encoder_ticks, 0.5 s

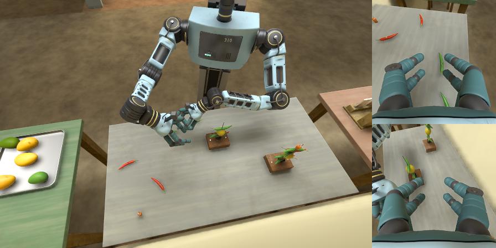R joints 68 14 -26 58 84 -101 28, 590 -67 1126, -6 76 -64, 100 8 0, 38, tips 19 -27 131, 19 27 131, -19 27 131, -19 -27 131. L joints 52 22 -71 110 39 -55 114, 459 -124 982, 40 -67 -63, -86 -52 0, 37, tips 18 27 131, 19 -27 131, -19 -27 131, -19 27 131. Torso joints 733. Base. Camera 889 -2 1719, -51 -11 -86, -21 98 0
2822,2212,1751,2703,3004,904,2367,38,19,-27,131,19,27,131,-19,27,131,-19,-27,131,2643,2294,1235,3297,2491,1420,3339,37,18,27,131,19,-27,131,-19,-27,131,-19,27,131,733,0,0,2048

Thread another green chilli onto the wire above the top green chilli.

2821,2212,1751,2703,3004,904,2367,38,19,-27,131,19,27,131,-19,27,131,-19,-27,131,2600,2191,1181,3169,2393,1484,3362,37,18,26,131,19,-27,131,-19,-27,131,-19,27,131,733,0,0,2048
